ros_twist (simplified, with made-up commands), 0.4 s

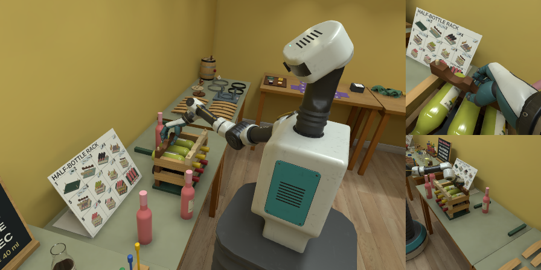R 625 -369 209, 1 39 -92, 94 31 15, 25, tips 16 27 124, 21 69 125, 4 66 125, -12 64 121, -27 66 109. Base. Camera -26 596 902, 38 -79 -48, -88 -47 7

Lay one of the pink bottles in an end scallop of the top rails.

twist: {linear: {x: 0.001, y: 0.000, z: 0.009}, angular: {x: 0.00, y: 0.00, z: 0.00}}
gripper: {position: 0.033}
thumb: {thumb_x: 0.000, thumb_y: -0.002, thumb_z: 0.000}
index: {index_x: 0.000, index_y: -0.003, index_z: 0.000}
middle: {middle_x: 0.000, middle_y: 0.005, middle_z: 0.000}
ring: {ring_x: 0.000, ring_y: 0.010, ring_z: 0.000}
little: {little_x: 0.000, little_y: 0.007, little_z: 0.000}
cmd_vel: {linear: {x: 0.000, y: 0.000}, angular: {z: 0.000}}
